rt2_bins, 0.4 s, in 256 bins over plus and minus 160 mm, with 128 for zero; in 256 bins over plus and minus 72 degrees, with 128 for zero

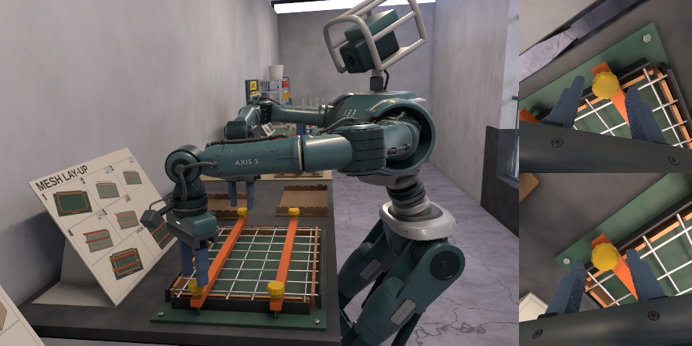R 429 36 87, 0 0 -100, -82 57 0, 47. L 517 472 88, 1 -1 -100, 57 -82 1, 47. Base. Camera 411 1190 436, -3 -97 -22, -100 4 -5

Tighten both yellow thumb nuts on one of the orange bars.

0 128 128 115 128 128 138 147 128 128 114 128 128 138 147 128 128 128
